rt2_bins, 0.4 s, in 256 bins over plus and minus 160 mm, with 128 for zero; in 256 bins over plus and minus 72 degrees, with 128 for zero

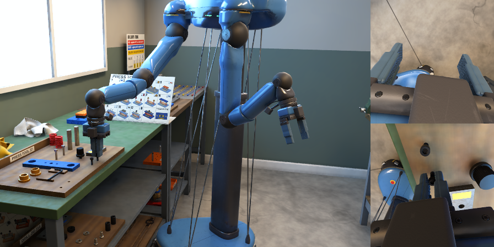R 642 41 901, 0 0 -100, 65 -76 0, 12. L 50 554 998, -4 39 -92, 100 9 0, 94. Base. Camera 1171 1347 1376, -58 -78 -24, -81 59 2

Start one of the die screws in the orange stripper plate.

0 125 116 161 128 128 130 254 128 128 128 128 128 128 0 128 128 128
